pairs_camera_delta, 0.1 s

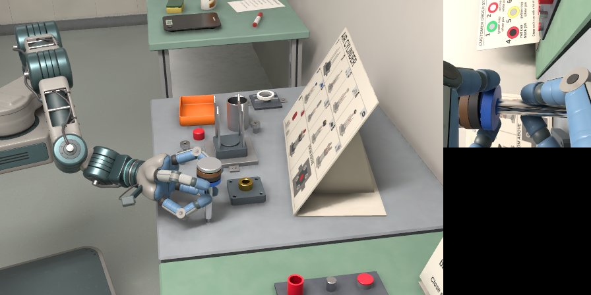R -24 84 1207, 90 17 -39, 34 28 90, 39, tips 0 -38 155, 19 0 150, 0 19 150, -41 0 156. Base. Camera 767, -4 -86 -51

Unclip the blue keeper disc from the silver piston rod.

position x=+0 y=+9 z=+6 rotation rx=+0.8 ry=-0.3 rz=+0.5 grip=-15 thumb thumb_x=+0 thumb_y=+30 thumb_z=-13 index index_x=-19 index_y=-3 index_z=-12 middle middle_x=-3 middle_y=-21 middle_z=-13 ring ring_x=+48 ring_y=-3 ring_z=-28 | base forward=+0 left=+0 turn_left=+0.0
